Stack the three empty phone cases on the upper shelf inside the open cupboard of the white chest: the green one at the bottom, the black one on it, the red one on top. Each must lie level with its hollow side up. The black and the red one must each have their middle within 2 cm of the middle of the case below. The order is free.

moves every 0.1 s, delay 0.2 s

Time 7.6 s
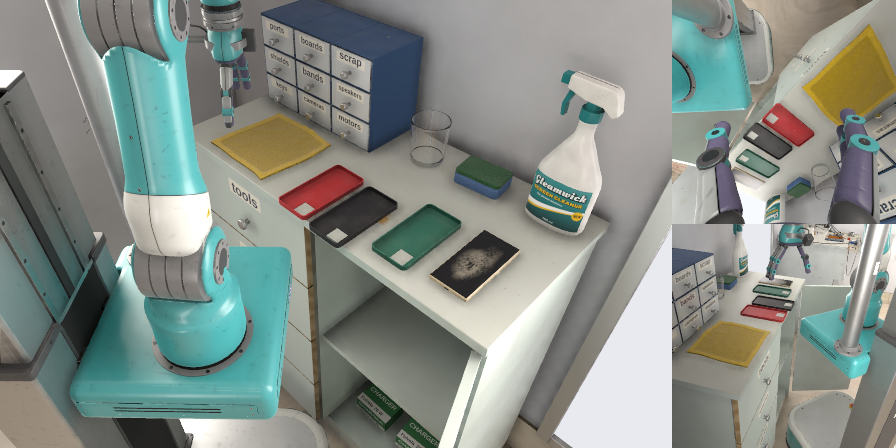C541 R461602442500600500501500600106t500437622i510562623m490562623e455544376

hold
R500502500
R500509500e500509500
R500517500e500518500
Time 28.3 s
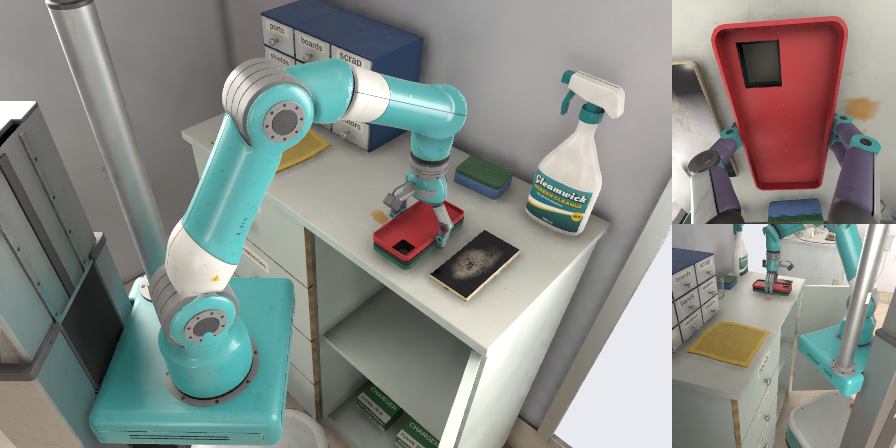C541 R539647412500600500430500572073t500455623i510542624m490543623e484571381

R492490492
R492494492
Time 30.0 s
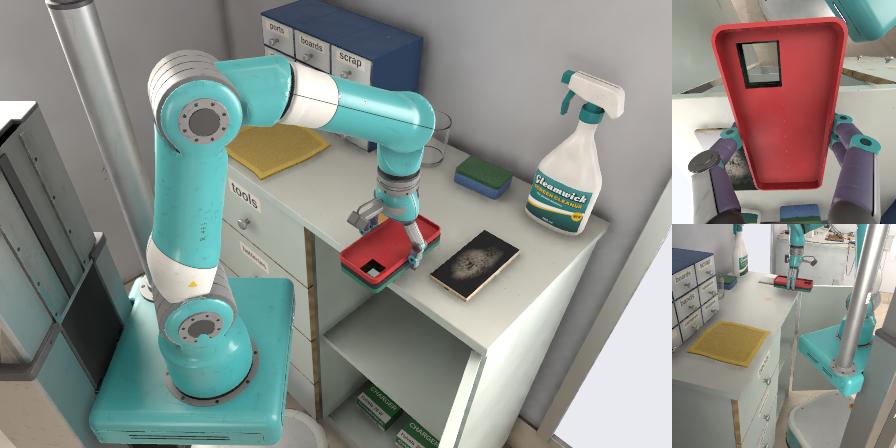C541 R523641390501600501430500571073t500455623i510542624m490543623e462564366

R473498463
R478498469
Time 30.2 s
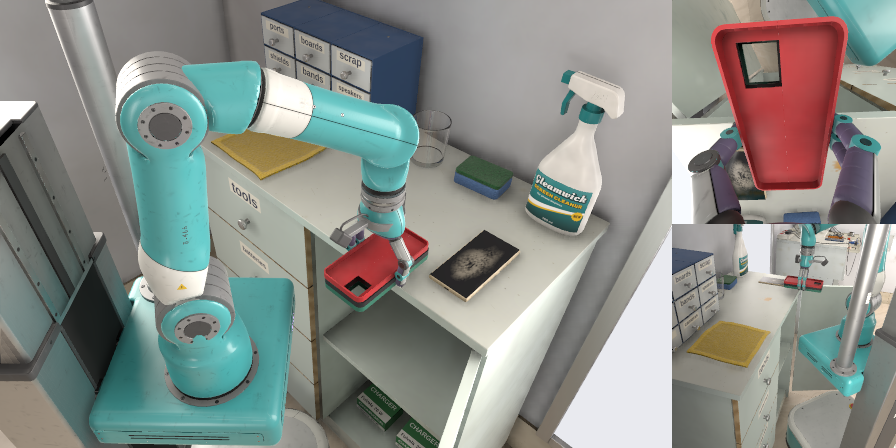C541 R517641381500600501429500571073t500455623i510542624m490543623e454563364

R484499477
R490499486
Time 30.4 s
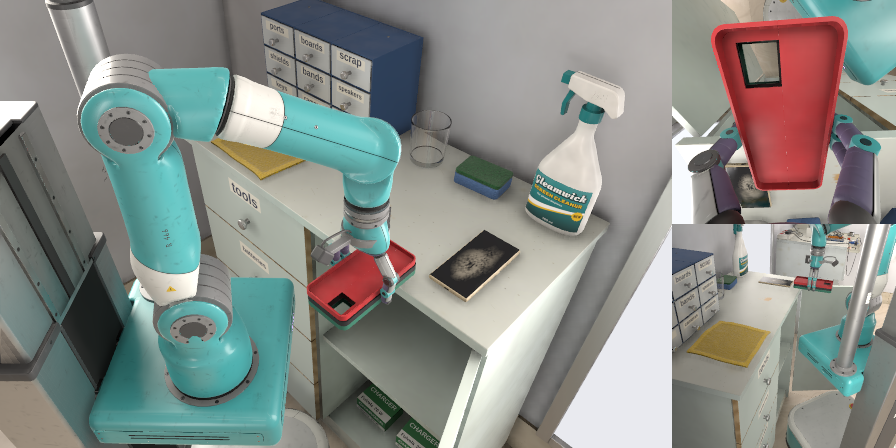C541 R511640373500600501430500571073t500455623i510542624m490543623e448563363

R494499491
R497500495
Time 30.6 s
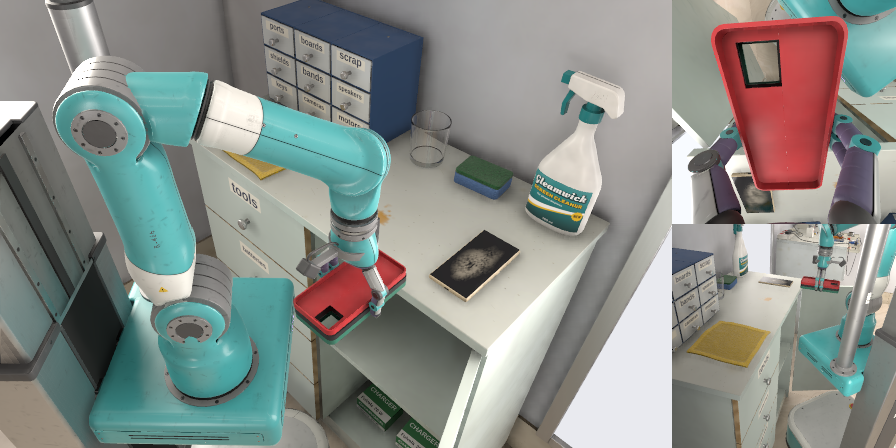C541 R508640369500600500429500571073t500455623i510542624m490543624e445564363

R498500497
hold
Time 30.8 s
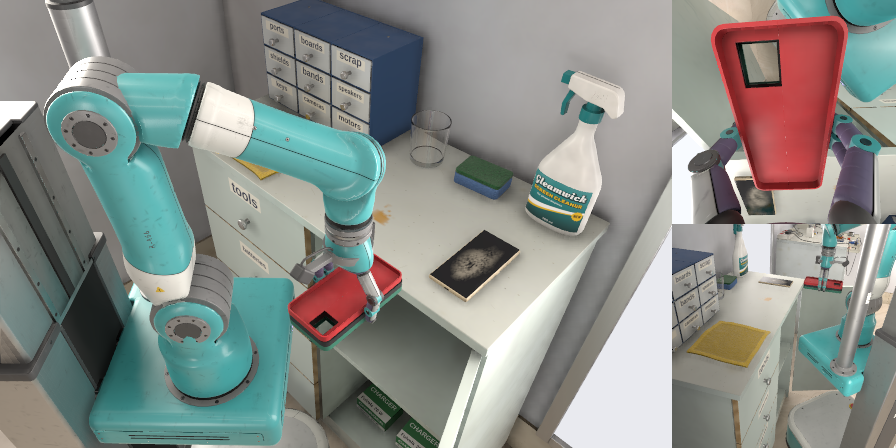C541 R507640367500600500429500571073t500455623i510542624m490543623e445564363

hold
hold
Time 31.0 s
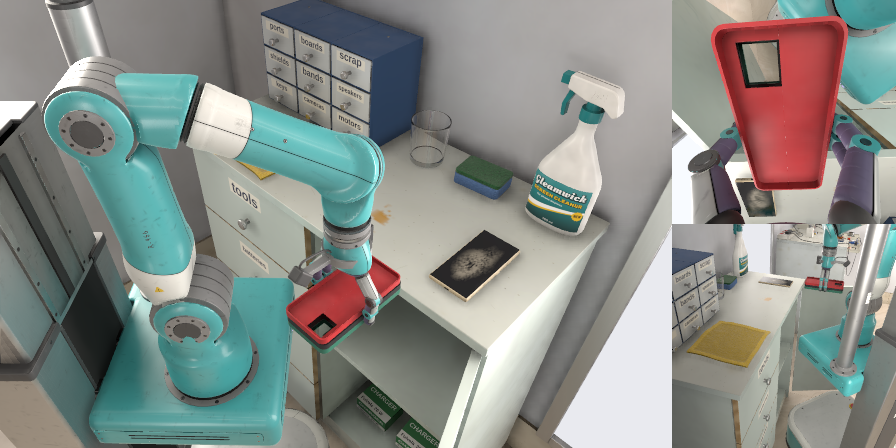C541 R507640367500600500429500571073t500455623i510542624m490543623e445564363

hold
R500501500
R500504500e499505500
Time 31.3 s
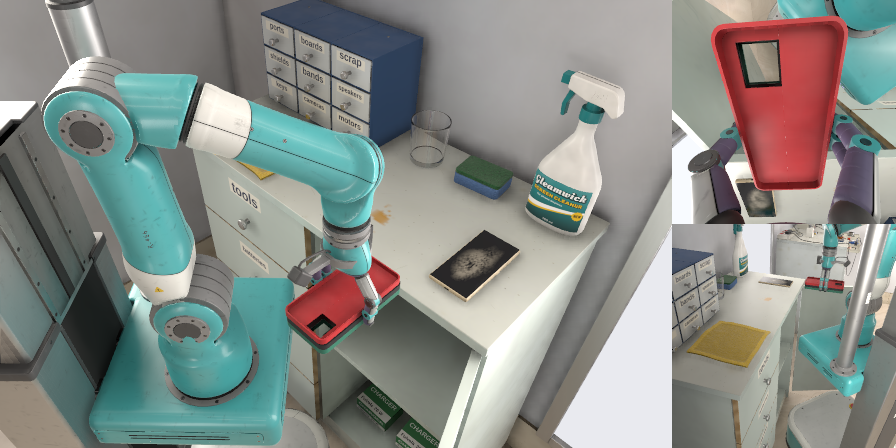C541 R507640367500600500429500571073t500455623i510542624m490543623e445564363

R500508500e499509500
R500511500e499513500
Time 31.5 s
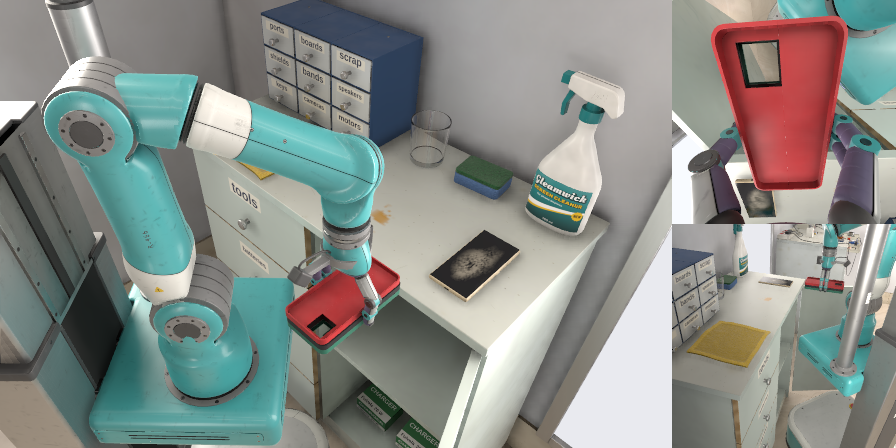C541 R507641367500600500429500571073t500455623i510542624m490543623e445564363

R501514500e499515500
R501518500e499518500
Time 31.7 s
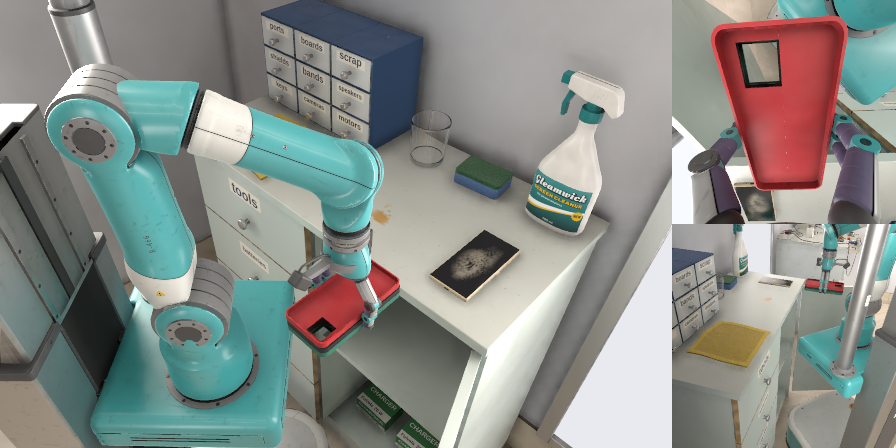C541 R507644367500600500429500571073t500455623i510542624m490543623e445567363

R500521500e499520500
R500523500e499521500
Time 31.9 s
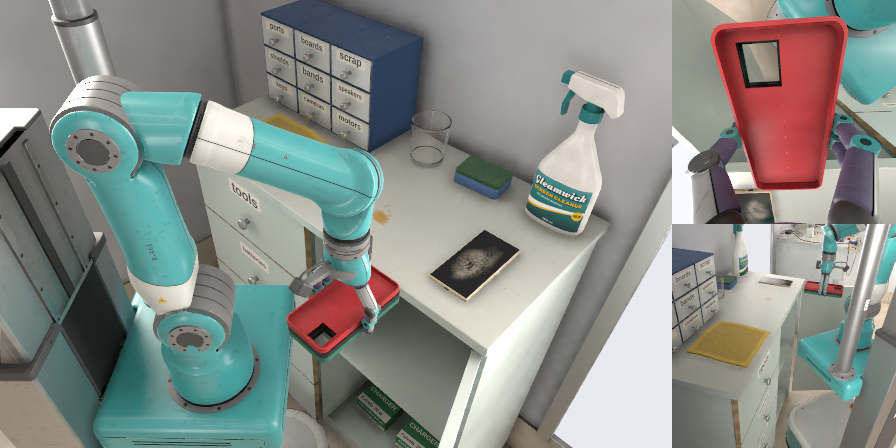C541 R507647367500600500429500571073t500455623i510542624m490543623e445571363

R500526500e500522500
R500526500e500522500
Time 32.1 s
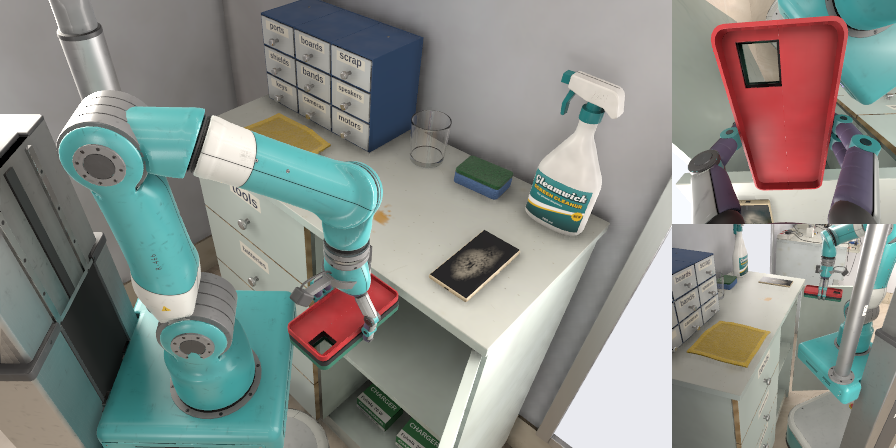C541 R507652367500600500429500571073t500455623i510542624m490543623e445575363

R500524500e500522500
R500521500e499522500
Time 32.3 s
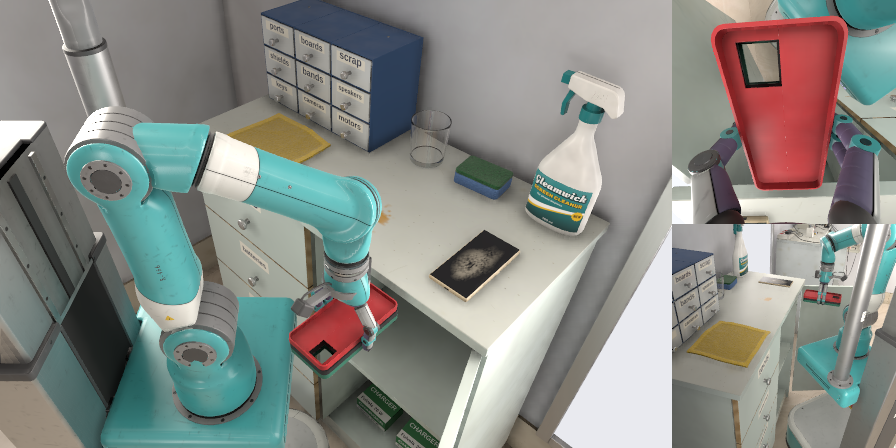C541 R507658367500600500429500571073t500455623i510542624m490543623e445580363

R500522500e499522500
R500522500e499522500
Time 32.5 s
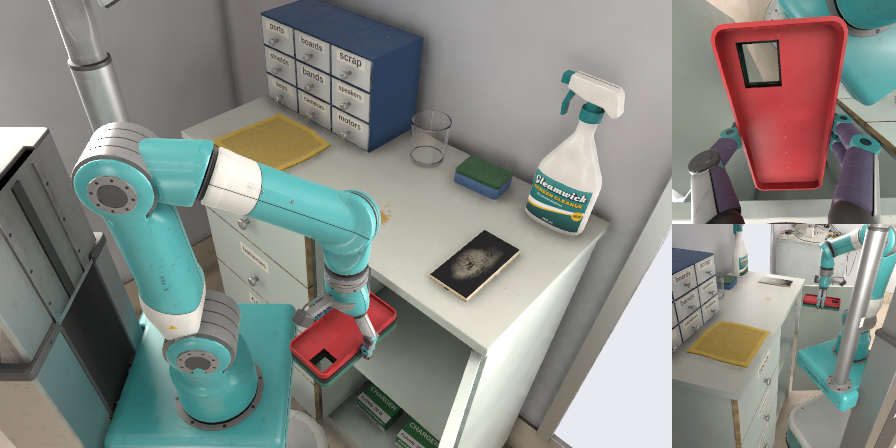C541 R507663367500600500430500571073t500455623i510542624m490543623e445585363

R500522500e499522500
R500521500e499522500
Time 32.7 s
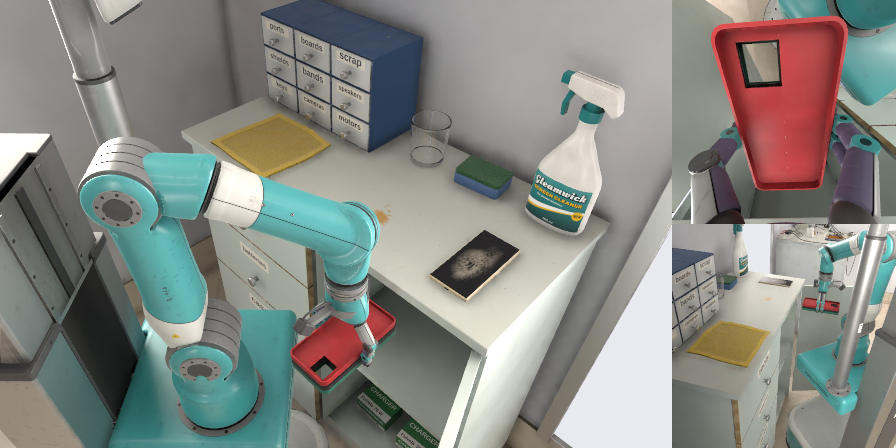C541 R507668367500600500429500571073t500455623i510542624m490543623e445590363

R500522500e499522500
R500521500e499522500
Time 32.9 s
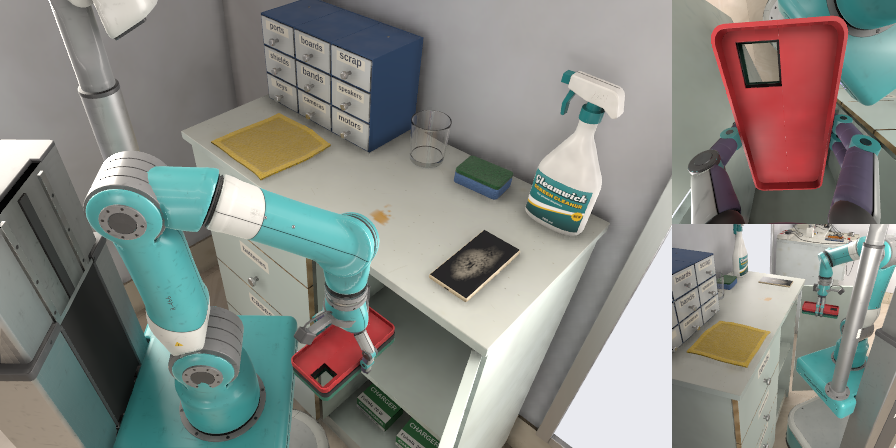C541 R507672367500600500429500571073t500455623i510542624m490543623e445594363

R500522500e499522500
R500523500e499522500
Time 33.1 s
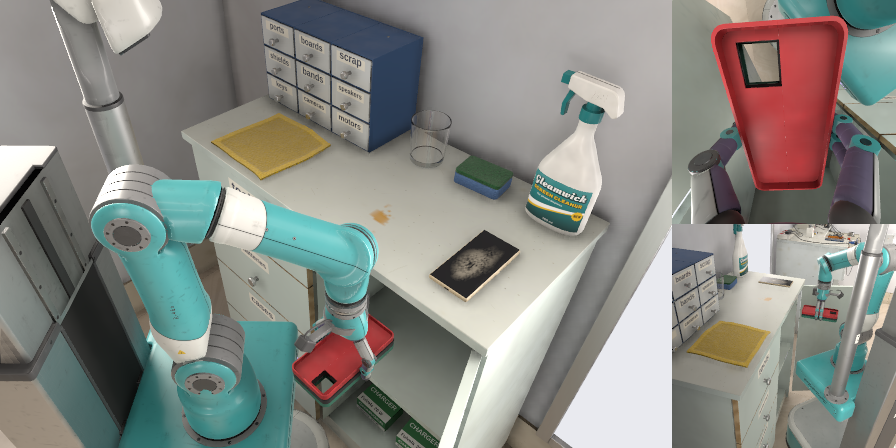C541 R507677367500600500429500571073t500455623i510542624m490543623e445599363

R500522500e499522500
R500522499e499522500
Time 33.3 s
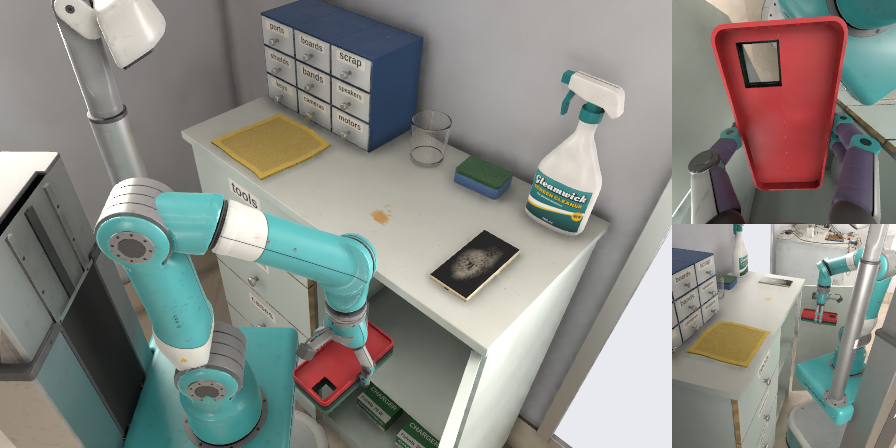C541 R507682367500600500429500571073t500455623i510542624m490543623e445604363

R500521499e499522500
R500522500e499522500
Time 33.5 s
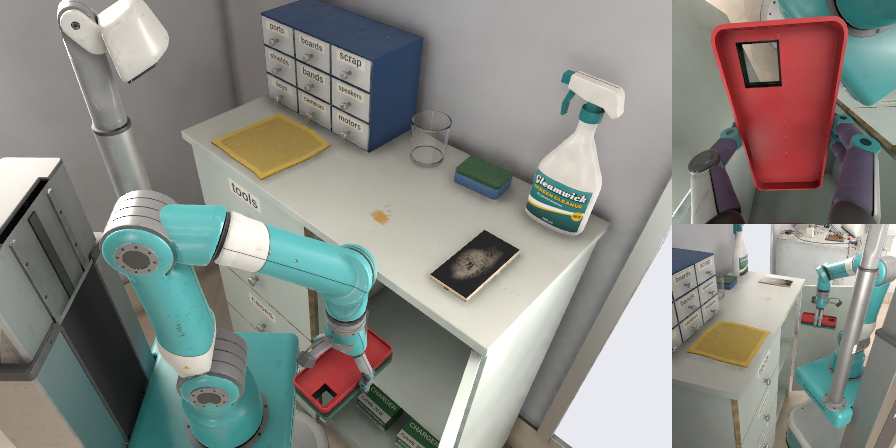C541 R507687367500600500429500571073t500455623i510542624m490543623e445609363

R500521500e499522500
R500522500e499522500
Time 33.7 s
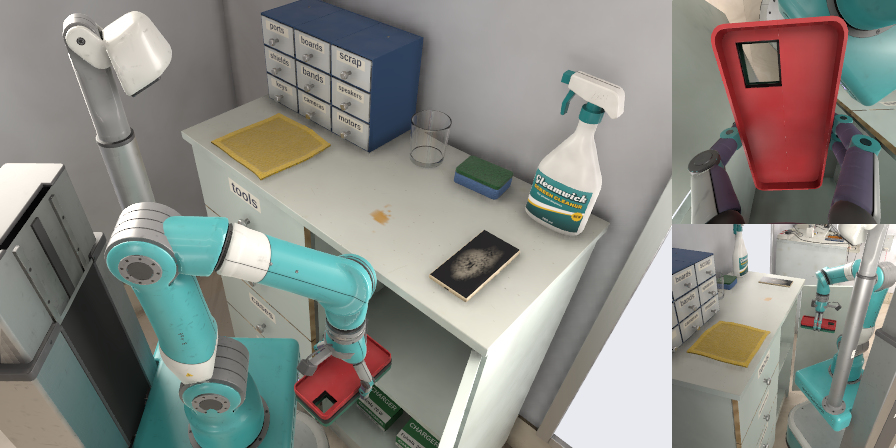C541 R507691367500600500429500571073t500455623i510542624m490543623e445613363

R500521500e499522500
R500522500e499522500
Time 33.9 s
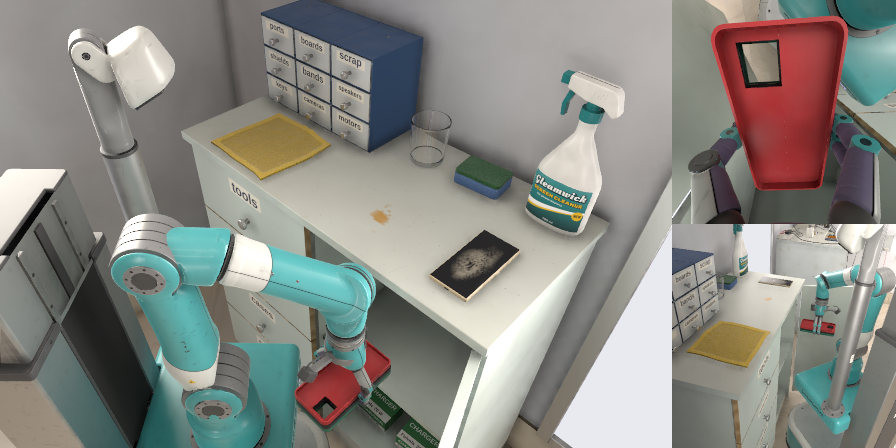C541 R507696367500600500429500571073t500455623i510542624m490543623e445618363

R500521500e499522500
R500522500e499522500
